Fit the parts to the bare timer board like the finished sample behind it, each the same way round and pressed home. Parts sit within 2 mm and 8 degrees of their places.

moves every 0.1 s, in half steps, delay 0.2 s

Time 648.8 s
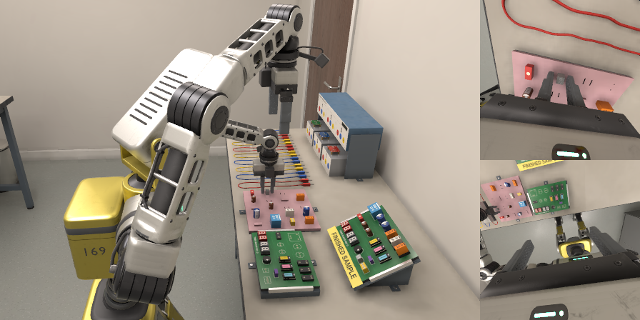C527 R525582462500600500512500401110e486556408 L530697571500600500600500507025e460624569

hold
hold
L500498500
L500484500
L500468494
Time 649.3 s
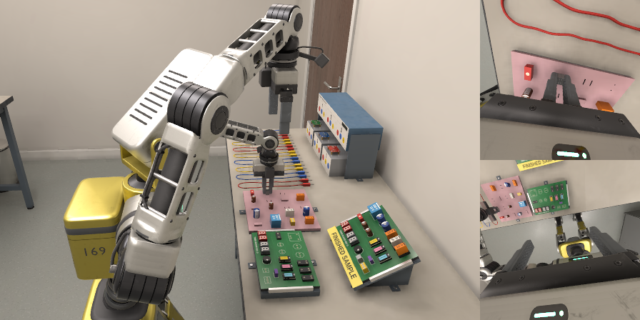C527 R525582462500600500512500401110e486556408 L530697571500600500600500507012e460624569

L498454477
L497448458
L496458425
L492474396
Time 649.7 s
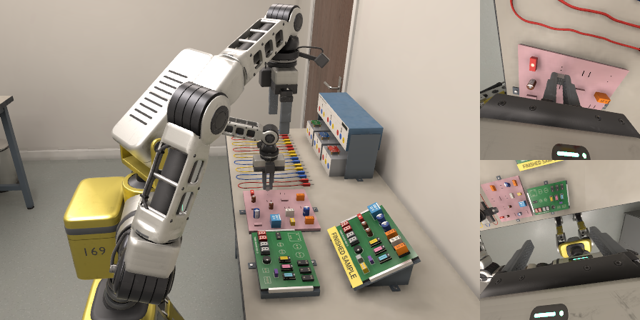C527 R525582462500600500512500401110e486556408 L530689568500600500600500507012e459623569

Re499500502 L491488382e515490497
L491496376e528488495
L492500374
L490502373
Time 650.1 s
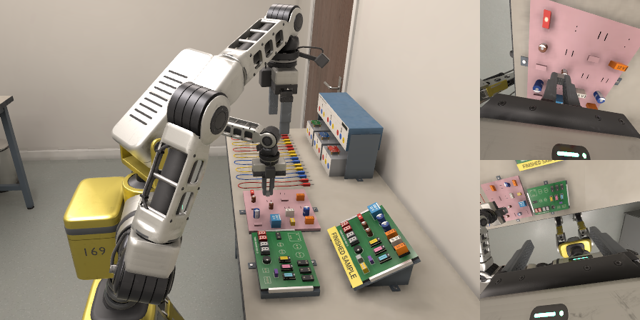C527 R525582462500600500512500401110e486556408 L528684546500600501600500507012e460621569

L490502373
L492500374
L491500376e580486468
L491500376
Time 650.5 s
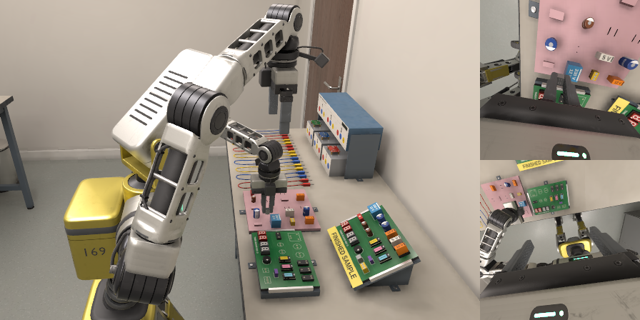C527 R525582462500600500512500401110e486556408 L526684518500600501600500507012e471620566

L491500376
L492500374
L492500374
L491502379e586496415
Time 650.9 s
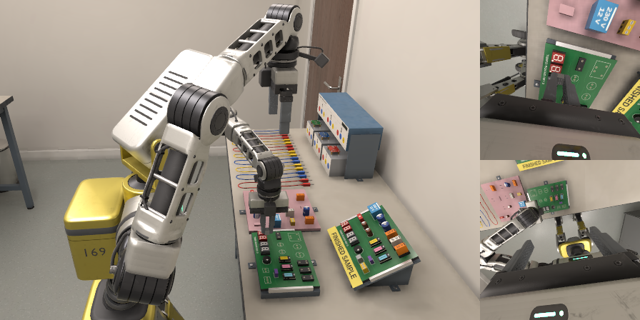C527 R525582462500600500512500401110e486557408 L524684492500600501600500507012e490618557

L491512400
L494520427
L497524458497500500500
L500522482
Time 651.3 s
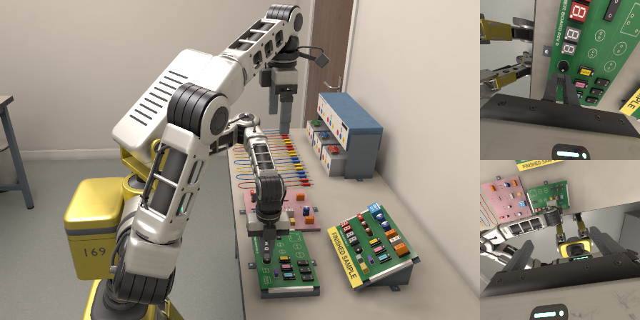C527 R525582461500600500512500401110e486556408 L522686468500600501600500507012e508618539

L501518496
L500510500
hold
L499502502
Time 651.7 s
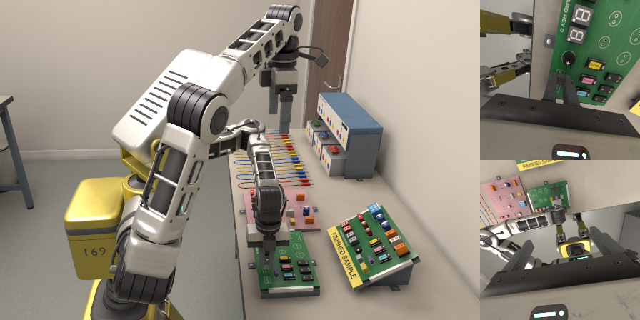C527 R525582462500600500512500401110e486556408 L522690464500600500600500507012e512621534

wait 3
L502502501
hold
L499502502
L499502502
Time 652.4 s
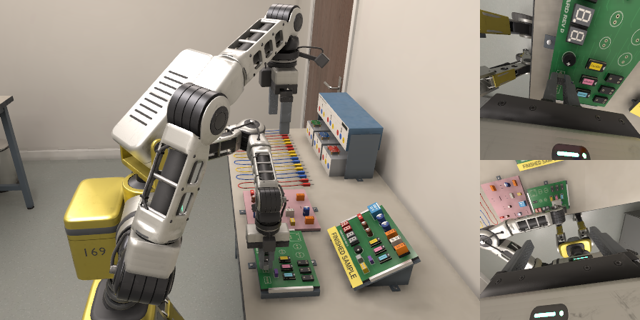C527 R525582462500600500512500401110e486556408 L522691464500600500600500507012e512621534

L500504500
hold
hold
L500504500
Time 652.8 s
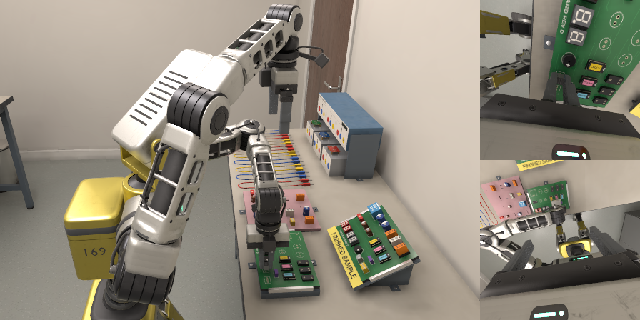C527 R525582462500600500512500401110e486556408 L522691465500600500600500507012e512622535

L500512500
L500520500
L500526500
L500530500
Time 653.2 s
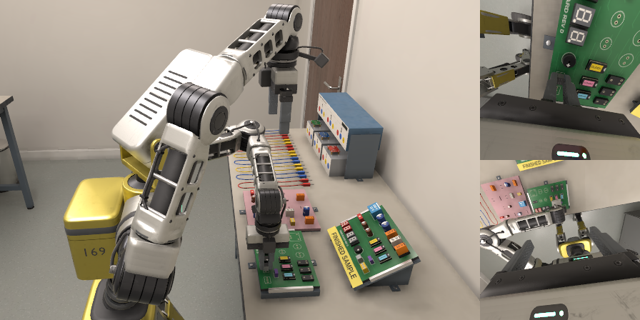C527 R524582462500600500512500401110e486556408 L522692464500600500600500507012e512622534

L500530500
L499530502
hold
hold
L499520502
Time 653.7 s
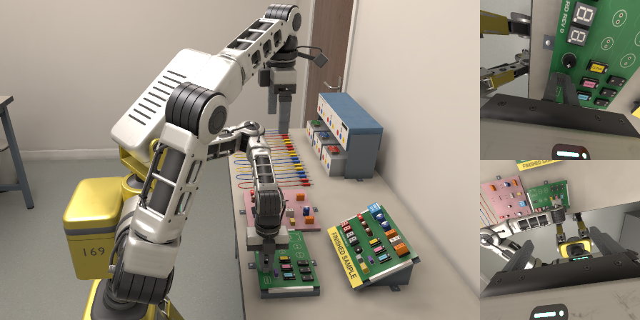C527 R524582462500600500512500401110e486556408 L522693464500600500600499507012e512623534

L499510502
L499504502
L500500500
L500498500
hold
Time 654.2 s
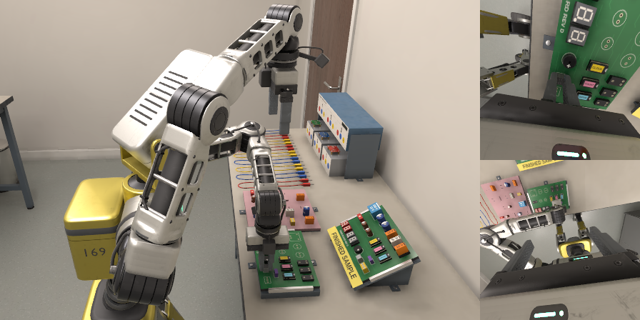C527 R525582461500600500512500401110e486557408 L522693464500600500600500507012e512623534

hold
L500498500500500500510
L499498502500500500507
hold
hold
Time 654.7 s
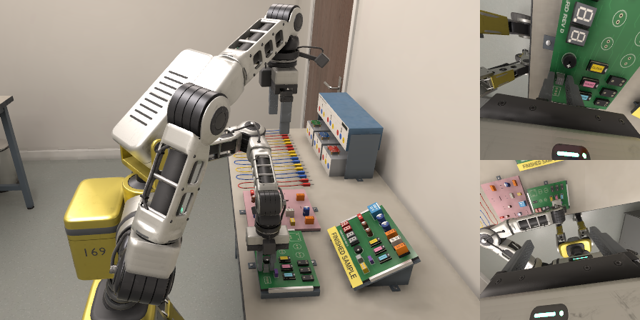C527 R525582462500600500512500401110e486557408 L522693464500600500600500507021e512623534

L501492498
L500474500
L504468511e492474512
L514476530
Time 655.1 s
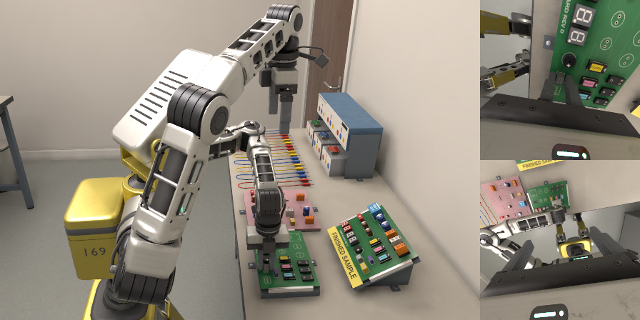C527 R525582462500600500512500401110e486557408 L522691464500600500600500507019e512622534

L526488556
L539496586
L547498608
L550500617
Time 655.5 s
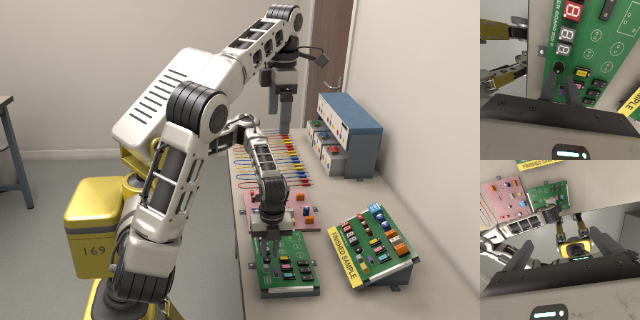C527 R525582461500600500512500401110e486556408 L526687473500600500600500507019e508619540

L552502618500500500503
L552502618
L552500618e454498532
Re504506501 L550500614e468496522
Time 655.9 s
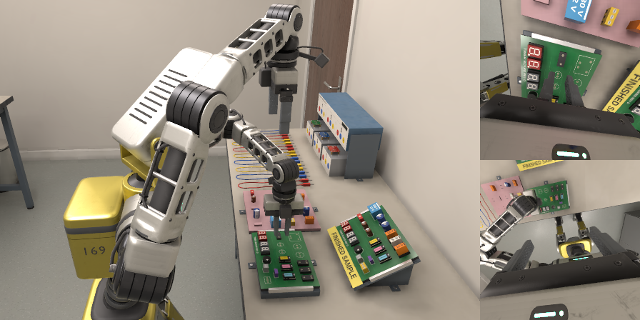C527 R525582462500600500512500401110e486556408 L537687498500600499600500508022e495619553

L543500597
L529506570
L517516541
L510522516
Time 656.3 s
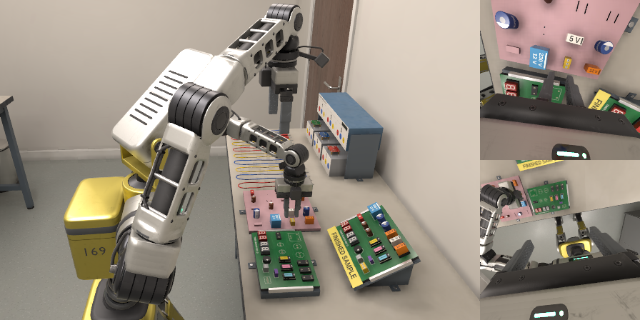C527 R525582462500600500512500401110e486556408 L547687521500600499600500508022e487619559

L503520503
L500514497
L498508499
L500504500
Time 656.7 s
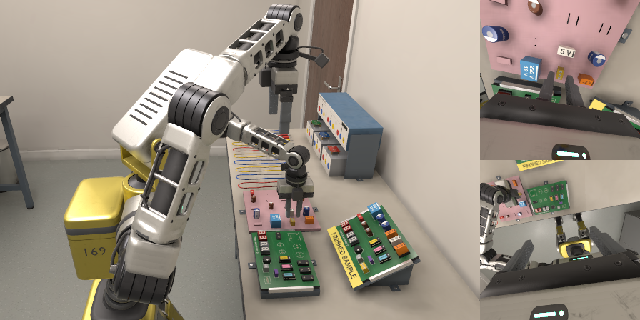C527 R525582462500600500512500401110e486556408 L548691524500600499600500507022e487621559

L500502500
hold
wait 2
L500510500
L500522500
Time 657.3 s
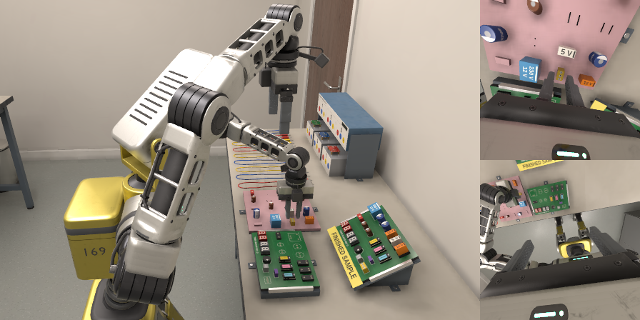C527 R525582462500600500512500401110e486556408 L548692524500600500600500507022e487622559

L500526500
L500522500
L500512500
L500506500500498500477
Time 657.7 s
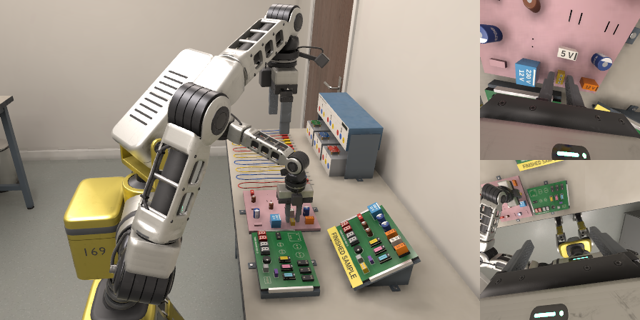C527 R525582462500600500512500401110e486556408 L548696524500600500600500507022e487623559

hold
hold
hold
L500498500
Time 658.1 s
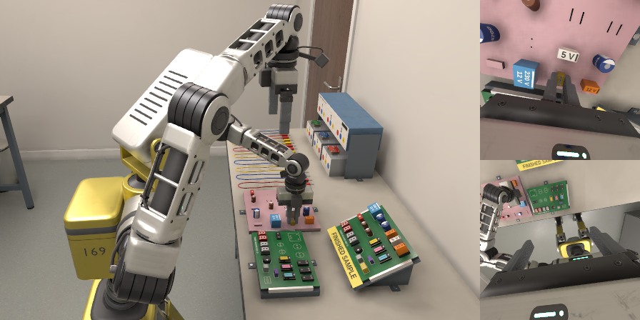C527 R525582462500600500512500401110e486556408 L548697524500600500600500508012e487624559

L500484500
L500468500
L498454499
L498446493e496476502
L491456471e501478498
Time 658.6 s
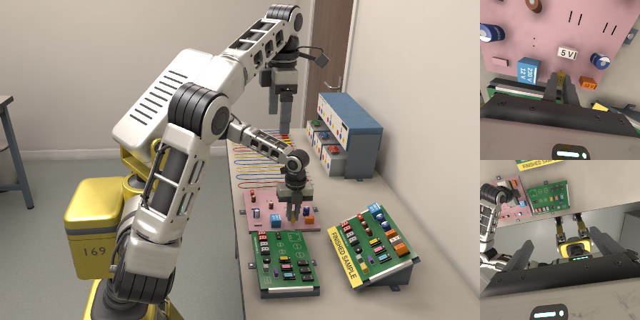C527 R525582462500600500512500401110e486556408 L548692524500600500600500508012e487623559

L480474446e512488492
L471490417e523494485
Re499502502 L462498397e532494478
L457502387500502500500e543496468
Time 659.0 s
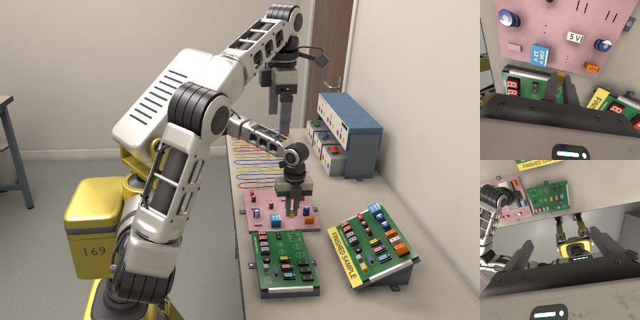C527 R525582462500600500512500401110e486556408 L545684516500600500600500508012e487619559

L457500384e551494459
L460498384
L457500384
L457500384
